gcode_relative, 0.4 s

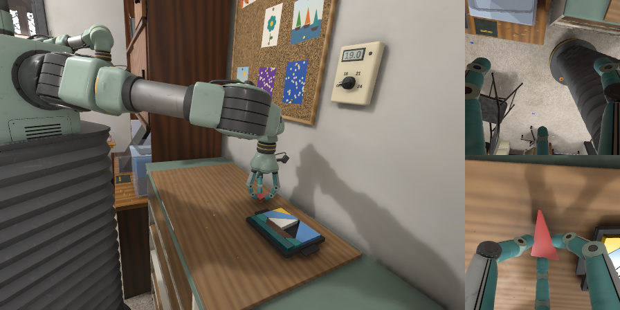R 399 -559 43, 0 0 -100, -91 -42 0, 29, tips 0 -22 147, 20 11 146, -20 11 146. L 417 175 295, 0 0 -100, 0 -100 0, 142, tips 0 82 147, 71 -41 147, -71 -41 147. Base. Camera -256 -720 374, 88 37 -29, 41 -91 8

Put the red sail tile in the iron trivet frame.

T1 G91 G1 X-45.4 Y-41.7 Z22.8 A0.0 B-0.1 C5.3 S14.1
